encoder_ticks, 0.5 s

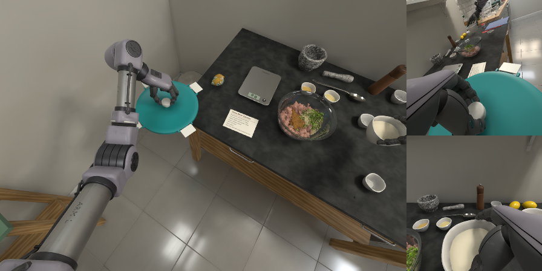R joints 21 54 70 66 -50 30, 575 -635 173, 37 47 -80, 78 -62 0, 96, tips 14 -12 122, 27 117 118, 5 113 123, -16 105 122, -39 100 104. L joints 50 5 65 45 -110 -58, 608 205 170, -17 -4 -98, -26 97 0, 29, tips 15 -24 124, 22 -67 125, 5 -69 125, -12 -43 56, -28 -40 50. Torso joints 528. Base. Head 7 66. Camera 219 7 758, 40 5 -91, 12 -99 0
2285,2665,2840,2805,1475,2388,96,14,-12,122,27,117,118,5,113,123,-16,105,122,-39,100,104,2617,2109,2787,2557,797,1390,29,15,-24,124,22,-67,125,5,-69,125,-12,-43,56,-28,-40,50,528,0,0,2048,2127,2798

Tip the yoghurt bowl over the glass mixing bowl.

2444,2563,2780,2823,1297,2145,96,13,11,124,26,93,126,5,91,127,-16,98,123,-40,100,104,2652,2012,2722,2475,851,1404,14,18,-51,116,21,-53,121,5,-55,120,-12,-43,56,-27,-40,51,528,0,0,2048,2126,2798
